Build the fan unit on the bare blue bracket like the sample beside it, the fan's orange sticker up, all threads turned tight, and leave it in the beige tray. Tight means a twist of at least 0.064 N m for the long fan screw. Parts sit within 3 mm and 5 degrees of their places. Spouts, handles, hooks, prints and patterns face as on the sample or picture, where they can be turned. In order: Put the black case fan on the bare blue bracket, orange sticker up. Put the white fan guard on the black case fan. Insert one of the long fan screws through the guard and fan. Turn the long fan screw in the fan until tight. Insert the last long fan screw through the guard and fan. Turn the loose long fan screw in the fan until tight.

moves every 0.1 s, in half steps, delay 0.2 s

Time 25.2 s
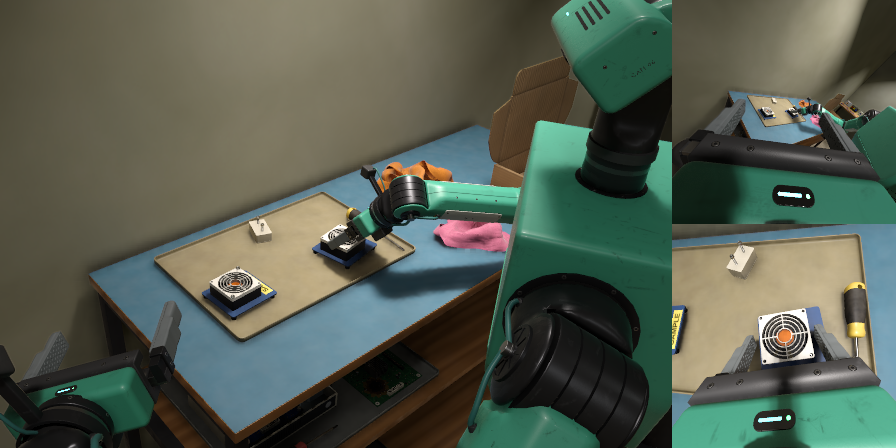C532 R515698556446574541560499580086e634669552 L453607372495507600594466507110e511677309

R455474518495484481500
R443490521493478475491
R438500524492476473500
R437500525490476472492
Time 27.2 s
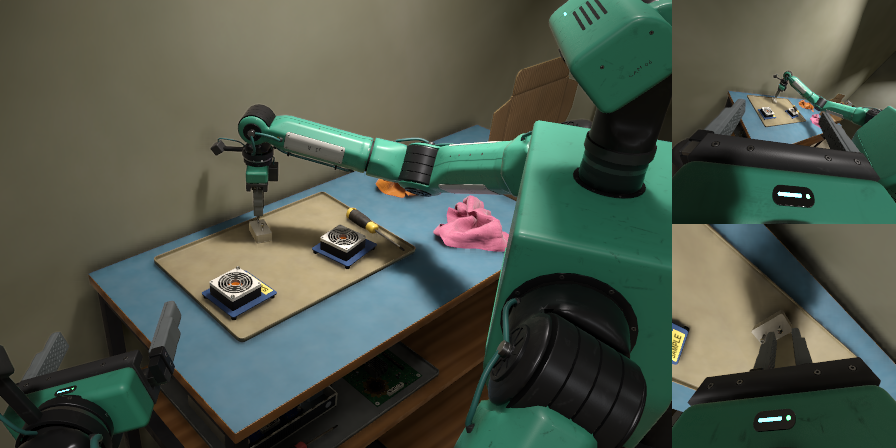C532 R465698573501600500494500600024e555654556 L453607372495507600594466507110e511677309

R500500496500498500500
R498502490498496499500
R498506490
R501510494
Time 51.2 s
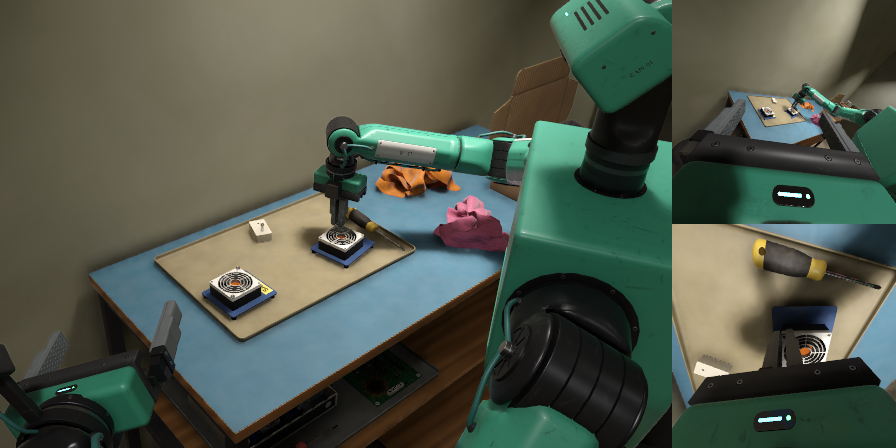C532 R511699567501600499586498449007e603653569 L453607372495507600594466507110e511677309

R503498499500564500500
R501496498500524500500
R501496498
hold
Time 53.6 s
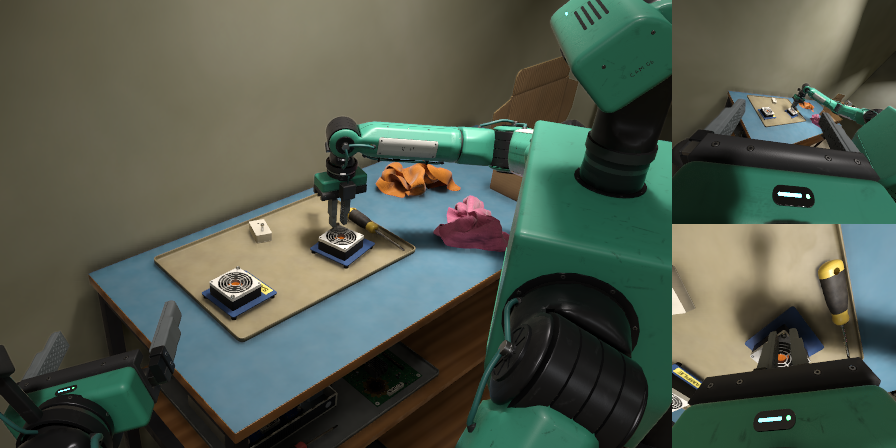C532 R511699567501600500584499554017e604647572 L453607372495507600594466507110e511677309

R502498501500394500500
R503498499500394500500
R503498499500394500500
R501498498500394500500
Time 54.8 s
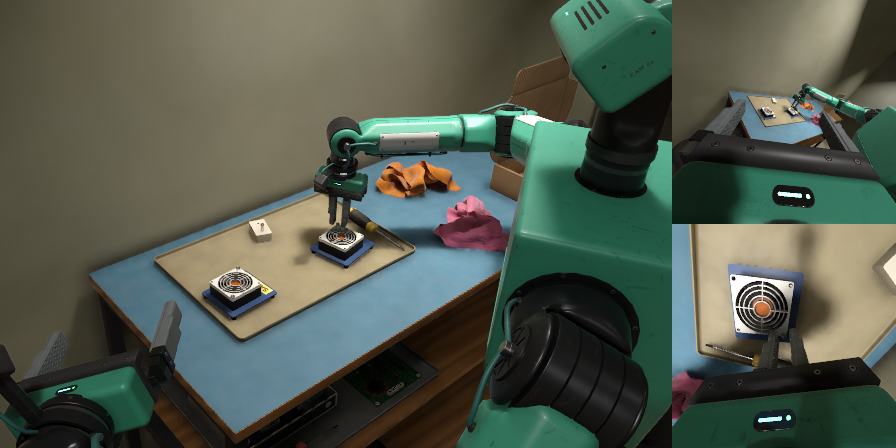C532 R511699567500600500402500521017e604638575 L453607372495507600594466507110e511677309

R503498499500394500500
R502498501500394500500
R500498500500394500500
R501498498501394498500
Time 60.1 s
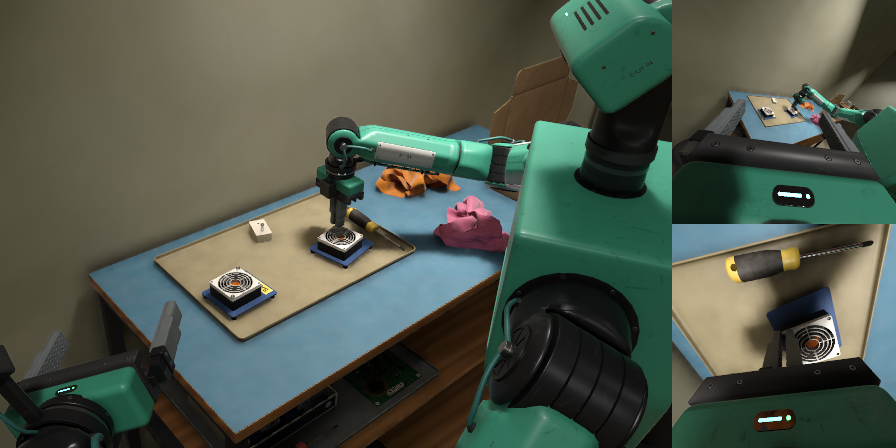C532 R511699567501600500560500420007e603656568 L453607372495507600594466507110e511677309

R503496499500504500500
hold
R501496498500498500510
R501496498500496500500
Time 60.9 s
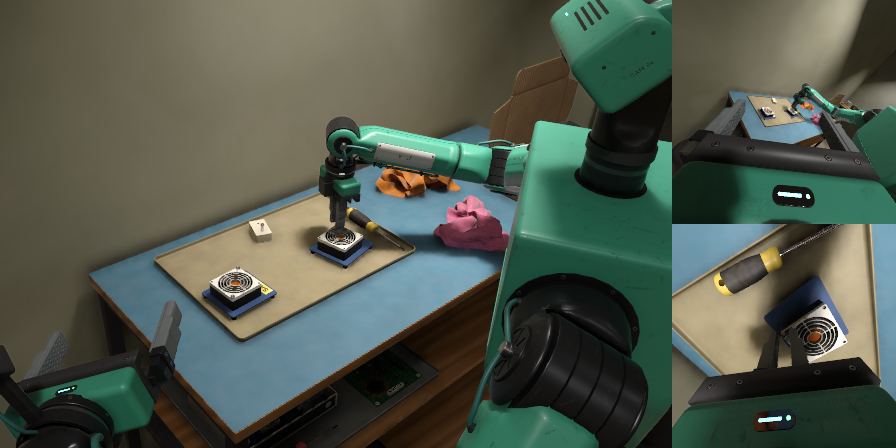C532 R511699567501600500551500414017e602657567 L453607372495507600594466507110e511677309

R503498499500392500500
R503498499500392500500
R503498499500392500500
R502498501500392500500
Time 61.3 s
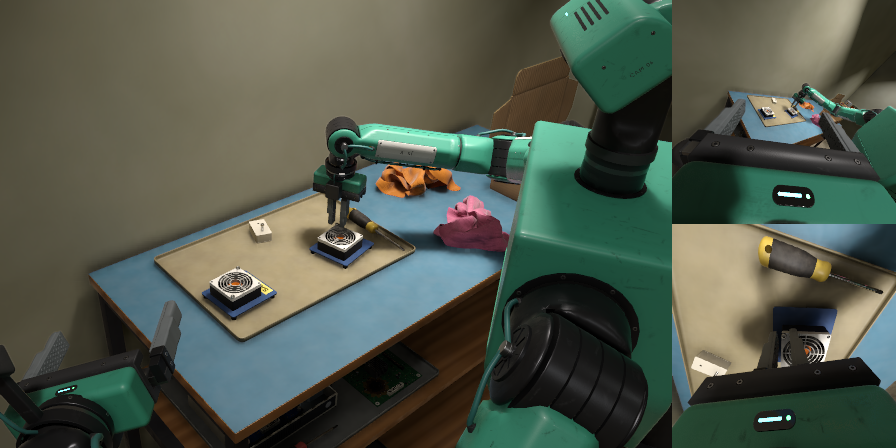C532 R511699567500600500596500472017e603652570 L453607372495507600594466507110e511677309

R503498499500390500500
R503498499500390500500
R503498499500392500500
R503498499500392500500
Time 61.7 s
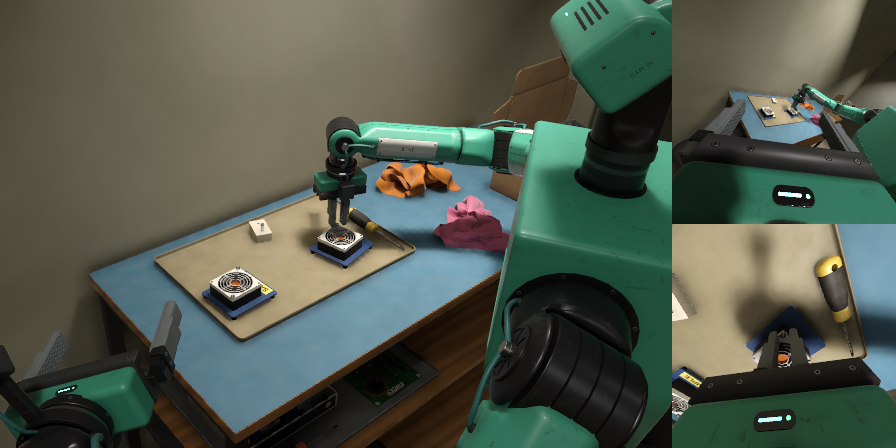C532 R511699567500600500587500550017e604647572 L453607372495507600594466507110e511677309

R500498500500392500500
R503498499500392500500
R503498499500392500500
R503498499500390500500
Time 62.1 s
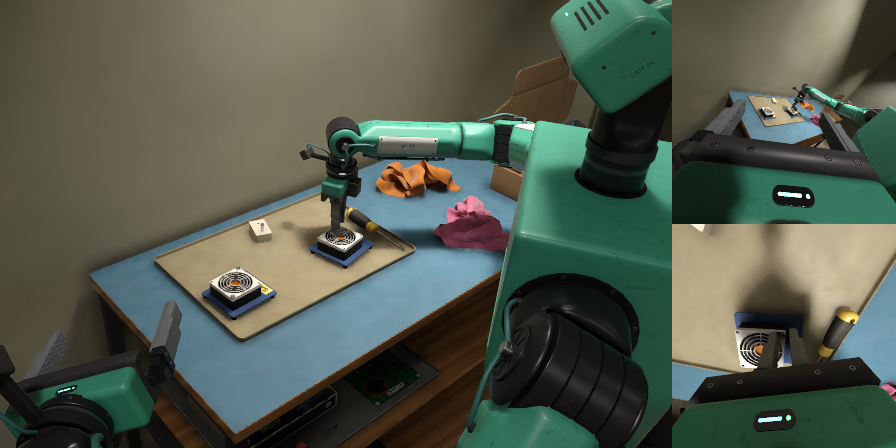C532 R511699567500600500526500597017e604644573 L453607372495507600594466507110e511677309

R501500498500390500500
R500498500500392500500
R503498499501392498500
R503498499500392500500
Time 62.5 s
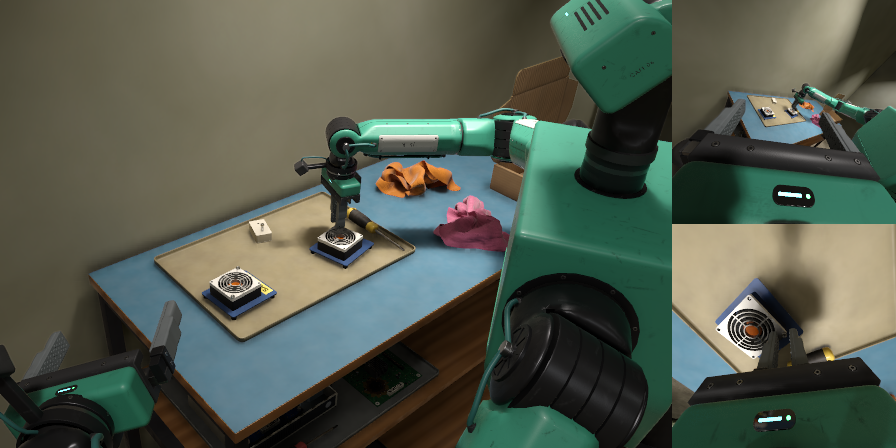C532 R511699567500600500448500586017e604641574 L453607372495507600594466507110e511677309

R503498499500392500500
R503498499500392500500
R501498498500392500500
R500498500500392500500
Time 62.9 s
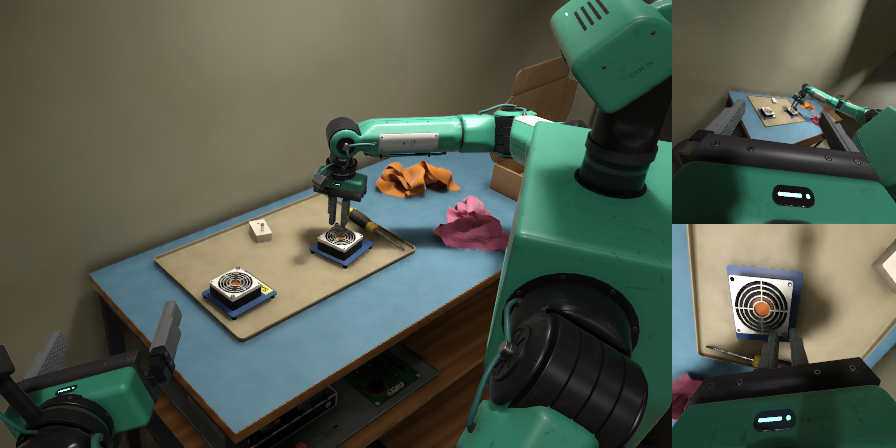C532 R511699567500600500403500523017e604639575 L453607372495507600594466507110e511677309

R502498501501390498500
R502498501501390498500
R503498499500392500500
R503498499500392500500
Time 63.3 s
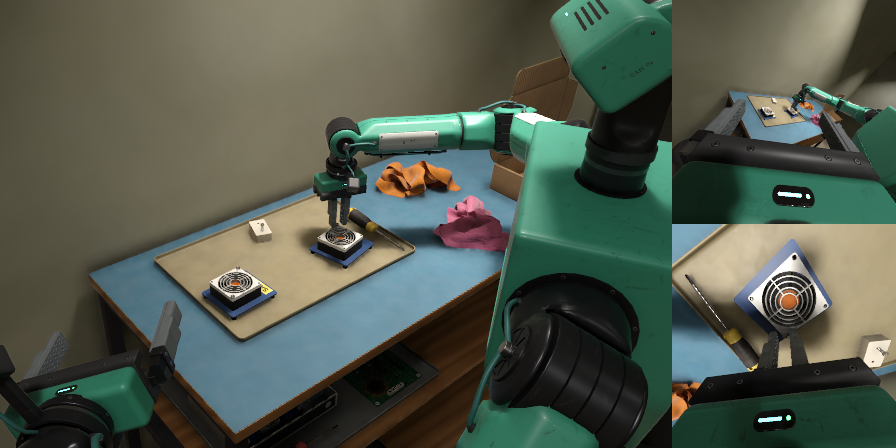C532 R511699567501600500416501446017e604637576 L453607372495507600594466507110e511677309

R503498499500398500500
R501498498500434500500
hold
hold
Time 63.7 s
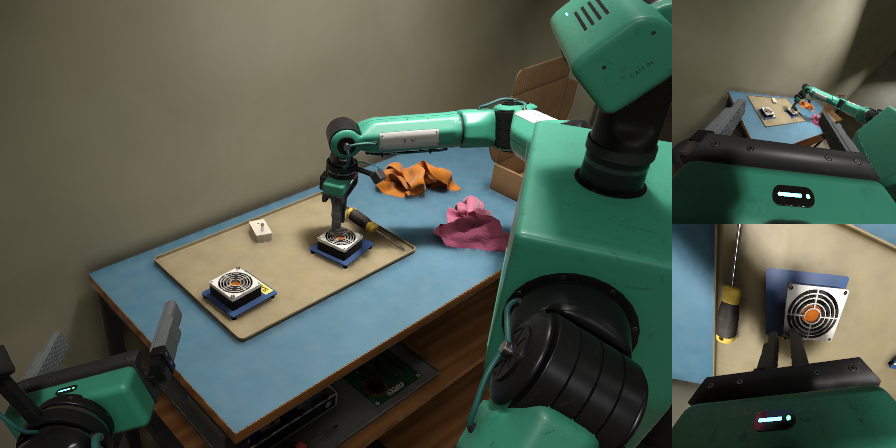C532 R511699568500600500474500403017e604635576 L453607372495507600594466507110e511677309

hold
R501500498
R499500497500500500483
hold
hold
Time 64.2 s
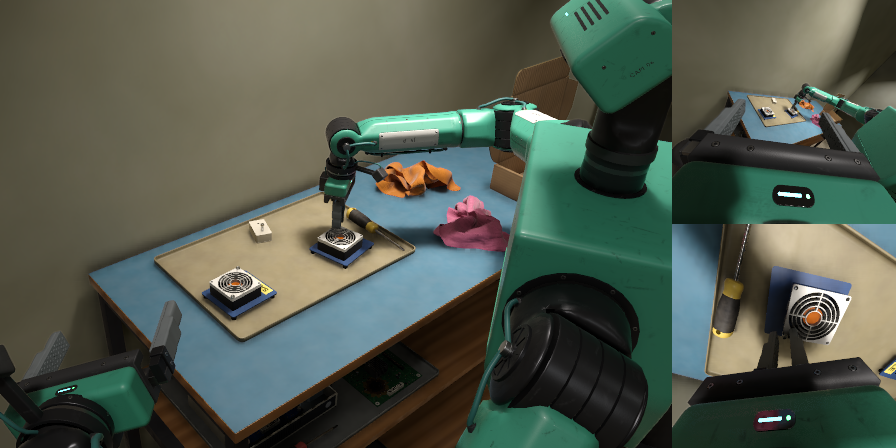C532 R511699567500600500478500402017e603635576 L453607372495507600594466507110e511677309

hold
R500498500500508500500
R500498500500544500500
R500500500500584500500
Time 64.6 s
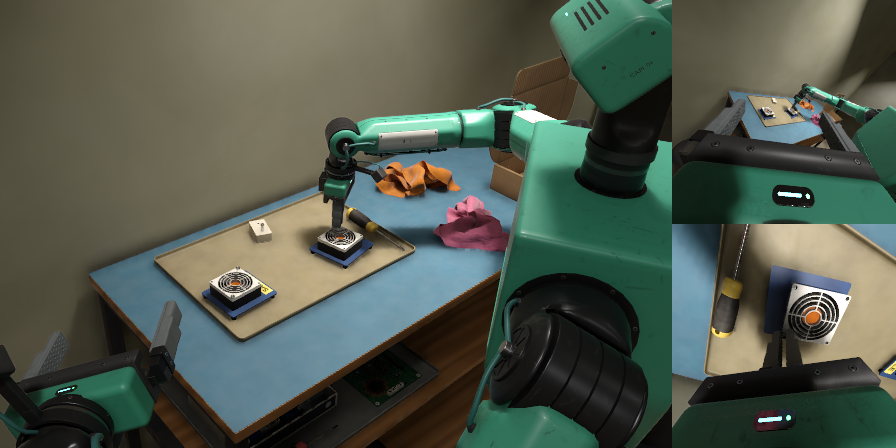C532 R510699567500600500478500403007e603635576 L453607372495507600594466507110e511677309

R503500499500606500500
R503502499500608500500
R503502499500608500500
R503502499500604500500
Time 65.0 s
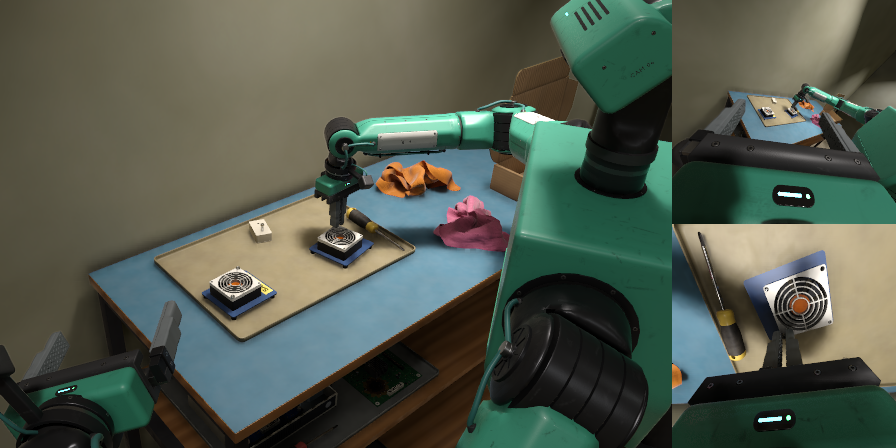C532 R510699567501600500426500433007e603637576 L453607372495507600594466507110e511677309

R502502501500580500500
R502500501502554501500
R503500499502540501500
R503500499500536500500
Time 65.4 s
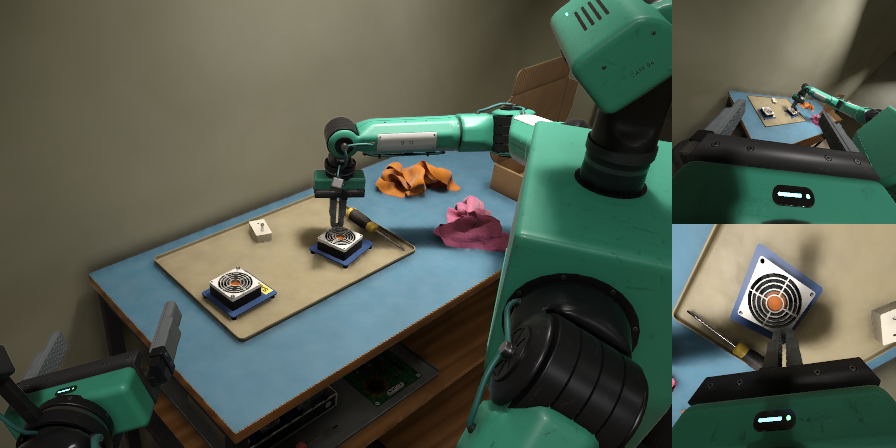C532 R510699567501600500400501492007e603638575 L453607372495507600594466507110e511677309

R503500499500534500500
R503500499500540500500
R503500499500566500500e498516495
R503500499500592500500
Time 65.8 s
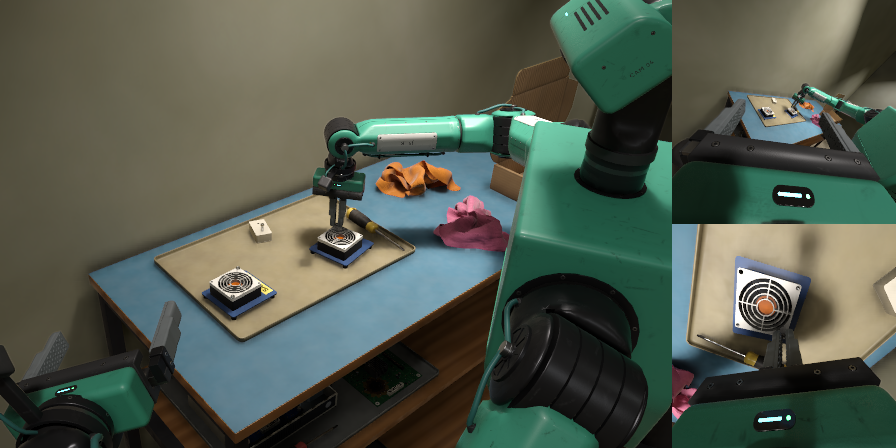C532 R510699567501600500402501519007e603639575 L453607372495507600594466507110e511677309

R503500499499606502500
R503500499501608503500
R503500499500610500500
R503500499500604500500
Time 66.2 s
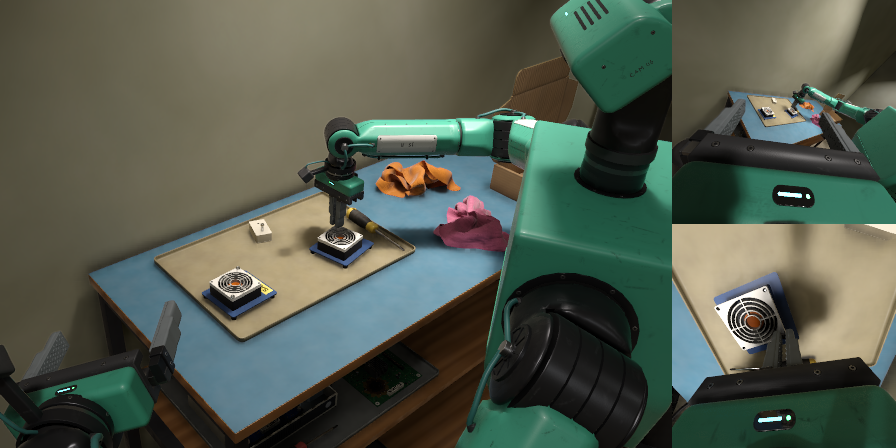C532 R510699567500600500435500576007e603641574 L453607372495507600594466507110e511677309

R503500499500580500500
R503500499500552500500
R503500499500538500500
R503500499500536500500
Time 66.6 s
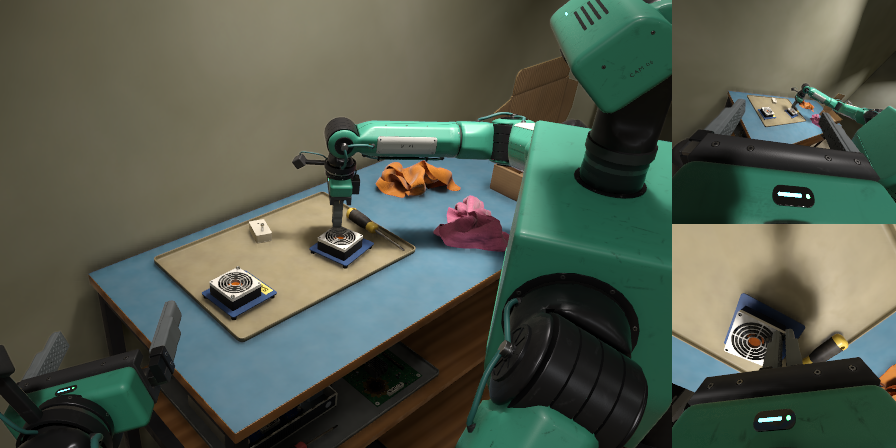C532 R510699567500600500495500600007e603643573 L453607372495507600594466507110e511677309

R503500499500536500500
R501500498500540500500
R501500498500566500500
R501500498500592500500
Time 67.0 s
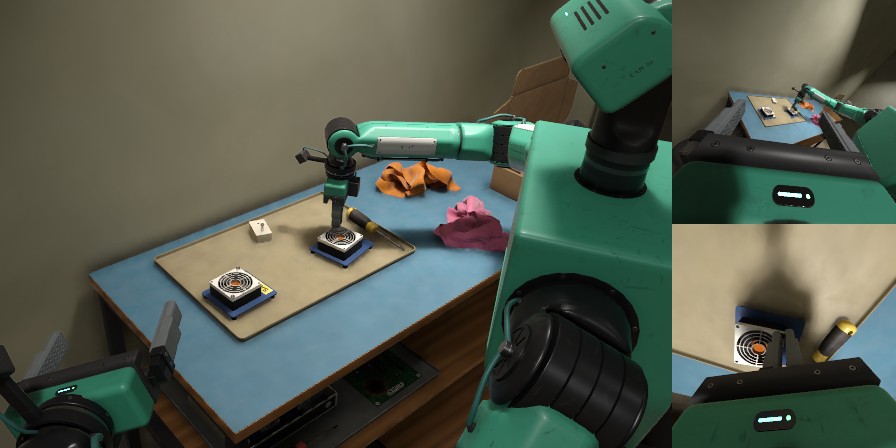C532 R510699567501600500522500597007e603644573 L453607372495507600594466507110e511677309

R501500498500606500500e498524490
R501500498502608501500
R501500498502610501500
R501500498499610502500
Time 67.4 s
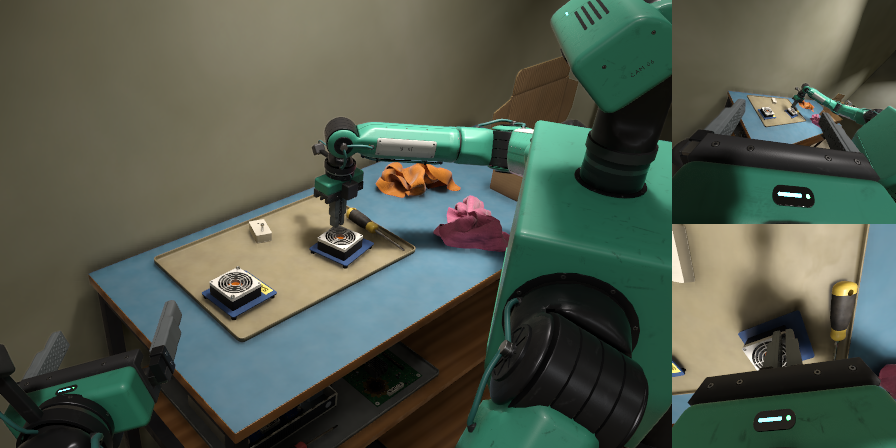C532 R510699568501600500578499562006e603647572 L453607372495507600594466507110e511677309

R501500498499610502500
R499500497499608502500
R499500497501608503500e493532486
R499500497501610503500
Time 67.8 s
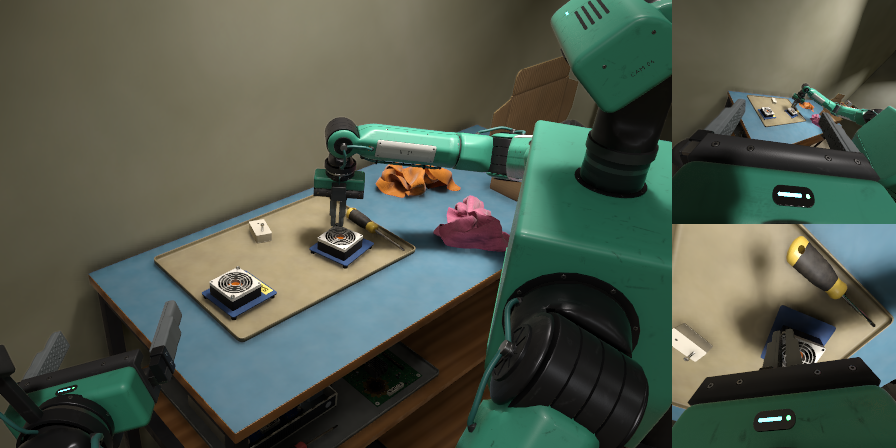C532 R510699568501600500599499487006e603651570 L453607372495507600594466507110e511677309

R499498497499610502500
R499498497499602502500
R501498498500564500500
R501498498500524500500
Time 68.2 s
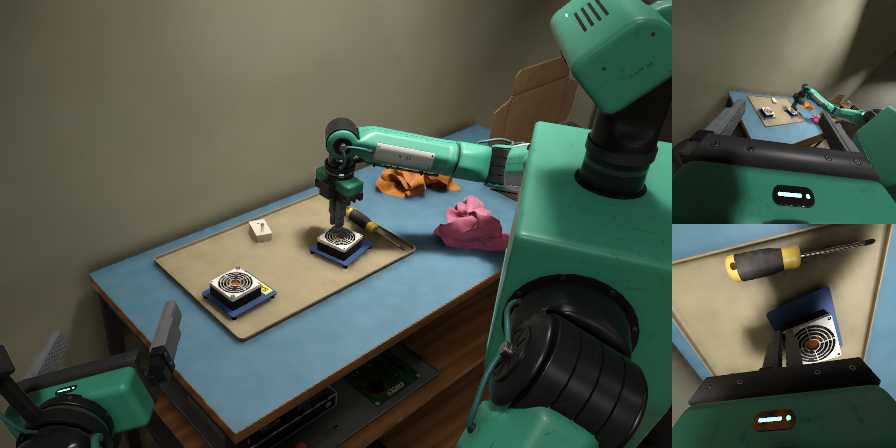C532 R510699567501600500560500420006e602657568 L453607372495507600594466507110e511677309

hold
hold
R501498498500496500510
R501496498500486500500
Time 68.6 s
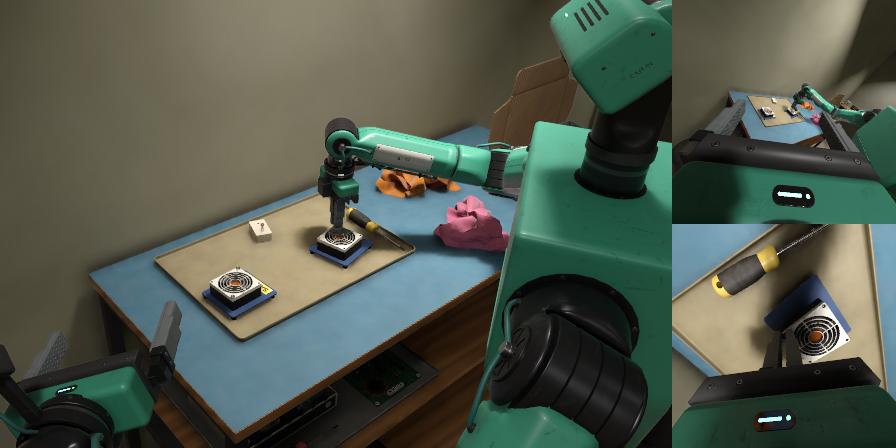C532 R510699567501600500544500410006e602659566 L453607372495507600594466507110e511677309

R502498501500452500500
R502498501500414500500
R503498499500396500500
R503498499500392500500
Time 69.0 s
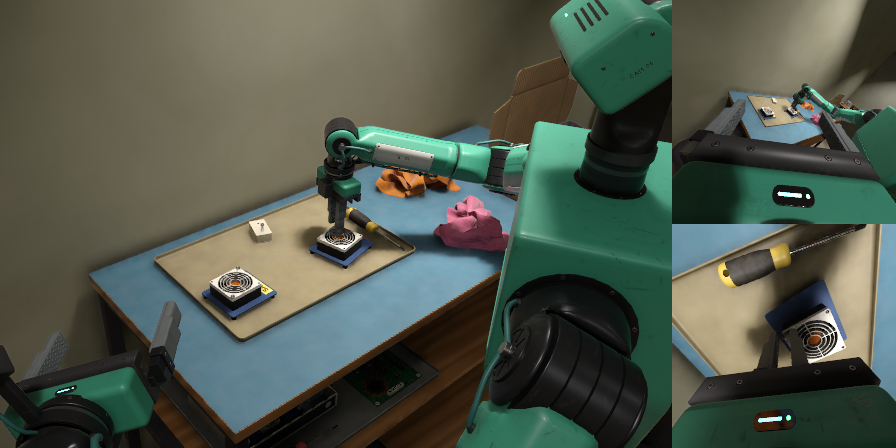C532 R510699567501600500571499430016e602656568 L453607372495507600594466507110e511677309

R503498499500392500500
R502498501500392500500
R503498499500392500500
R503498499500392500500
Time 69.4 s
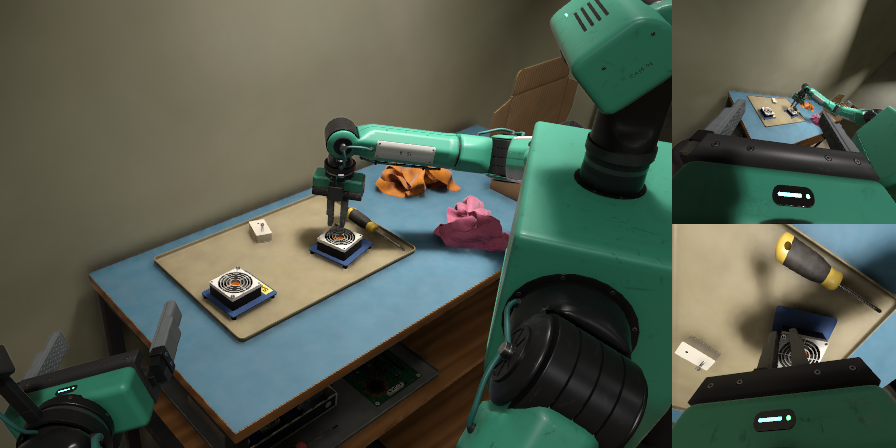C532 R510699567501600500600499492016e603652570 L453607372495507600594466507110e511677309

R503498499500390500500
R502498501500390500500
R503498499501392498500
R501498498500392500500
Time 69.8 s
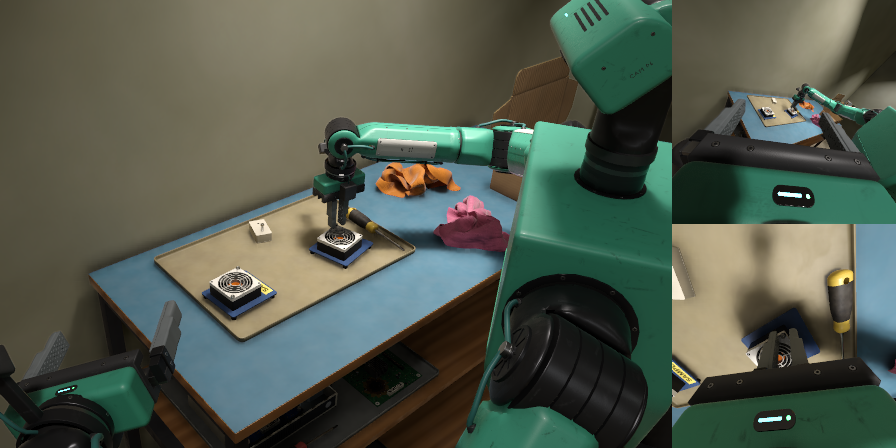C532 R510699567500600500575500566016e603647572 L453607372495507600594466507110e511677309

R501498498498392499500
R502498501500392500500
R503498499500392500500
R503498499500392500500
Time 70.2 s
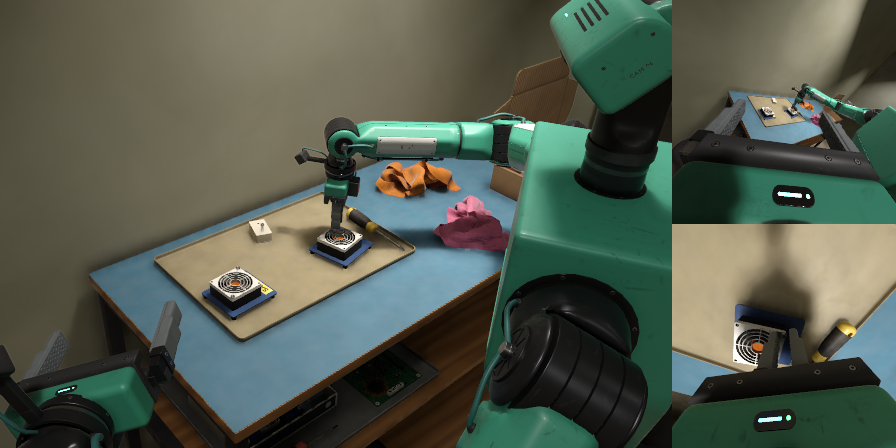C532 R510699567501600500506500600016e603644573 L453607372495507600594466507110e511677309

R503498499500392500500
R503498499500392500500
R502498501500392500500
R500498500501390498500
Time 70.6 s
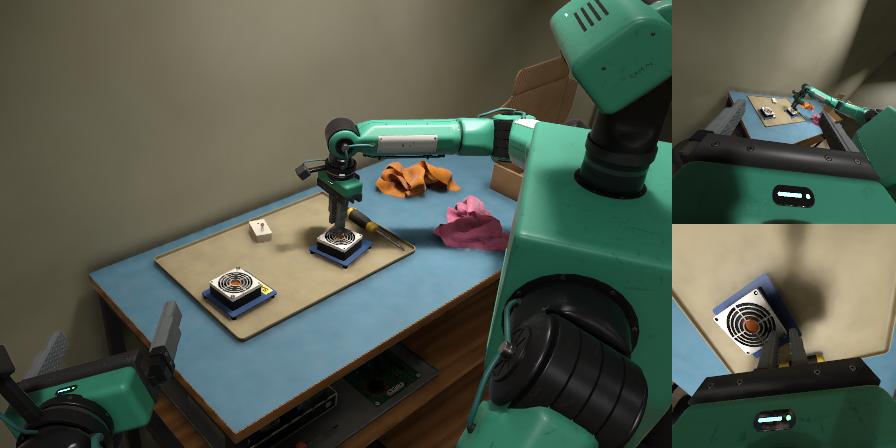C532 R510699567500600500426500567016e603640575 L453607372495507600594466507110e511677309

R501498498501390498500
R501498498500392500500
R503498499498392499500
R503498499498392499500
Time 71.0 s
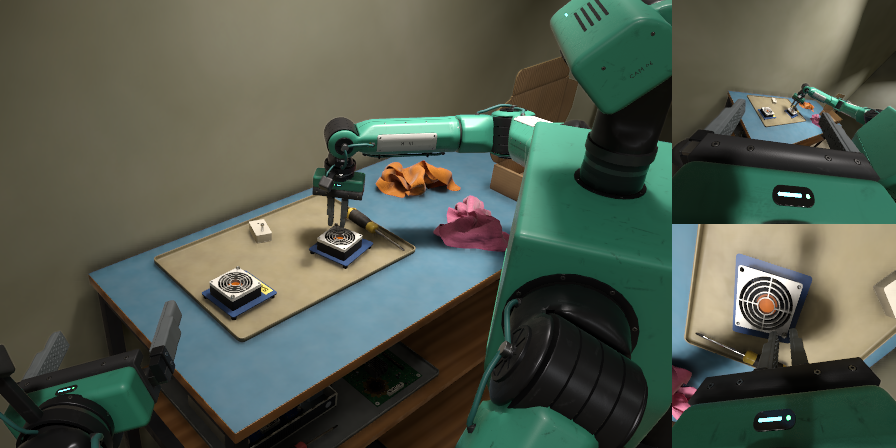C532 R510699567500600501400500504016e603639575 L453607372495507600594466507110e511677309

R503498499500392500500
R503500499500392500500
R503498499500392500500
R502498501500398500500
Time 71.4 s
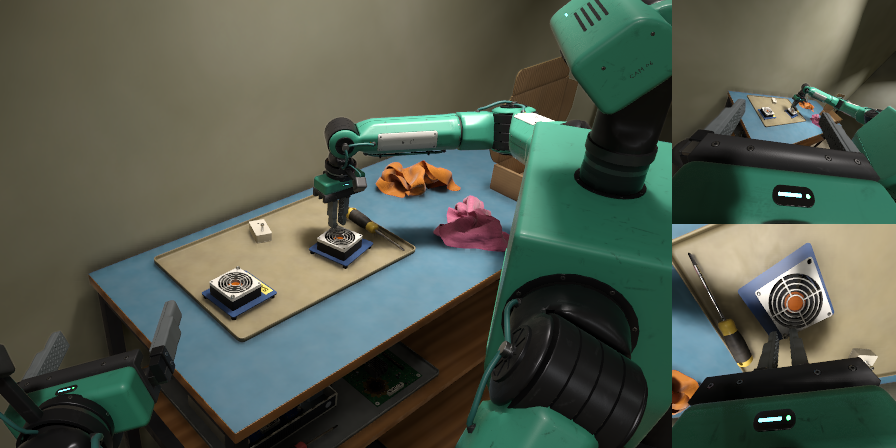C532 R510699567500600500427500431016e603637576 L453607372495507600594466507110e511677309

R500498500500436500500
R501498498500476500500
hold
hold
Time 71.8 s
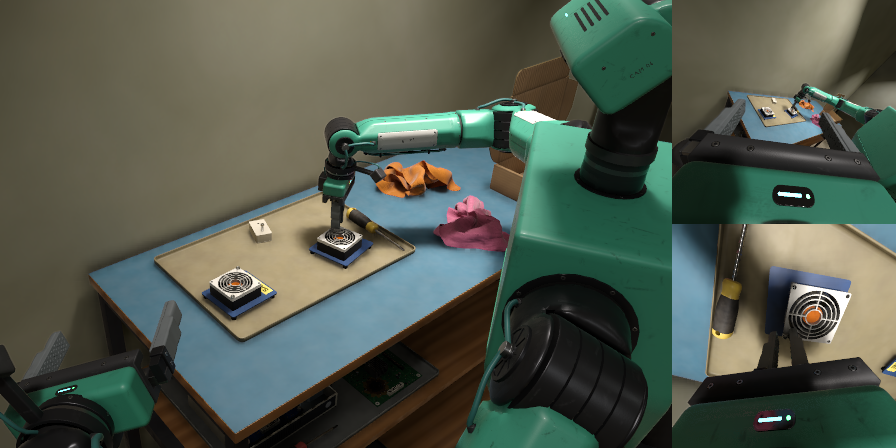C532 R510699567500600500477500403016e603636576 L453607372495507600594466507110e511677309

R503498499500500500483
hold
hold
hold
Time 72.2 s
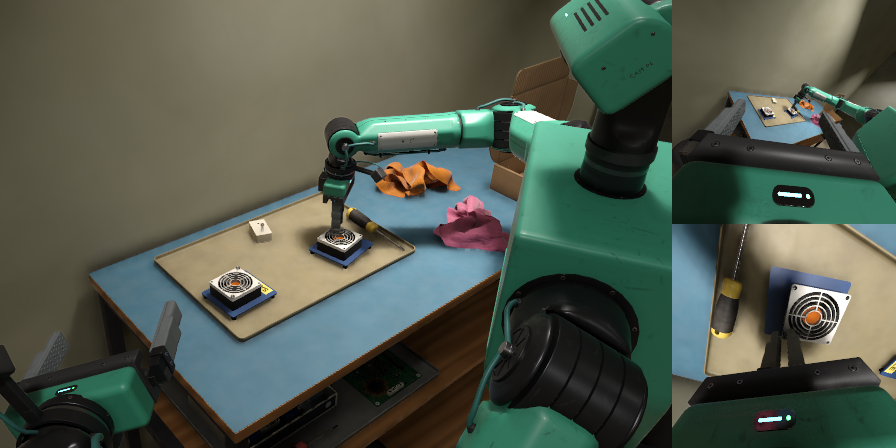C532 R510699567500600500478500403007e603636576 L453607372495507600594466507110e511677309

R503498499500506500500
R503500499502540501500
R501500498502574501500
R501500498500592500500
